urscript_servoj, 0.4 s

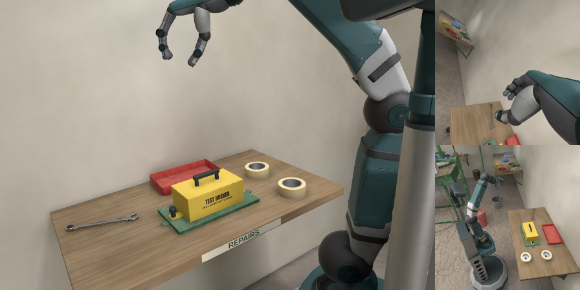R joints -22 -17 61 81 3, 359 142 1392, 27 15 -95, 90 32 31, 36, tips 15 21 124, 21 72 125, 4 73 125. Torso joints 456. Base. Camera -68 630 1434, 55 -76 -34, -82 -56 -7
servoj([-0.3905, -0.2945, 1.0693, 1.4097, 0.0570])
rq_move(159)
set_thumb([0.015, 0.021, 0.124])
set_index([0.021, 0.072, 0.125])
set_middle([0.004, 0.073, 0.125])
set_torso([0.456])
set_base([0.000, 0.000, 0.0000])

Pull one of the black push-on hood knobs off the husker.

servoj([-0.2239, -0.2628, 1.2546, 1.3122, 0.0355])
rq_move(158)
set_base([0.000, 0.000, 0.0001])
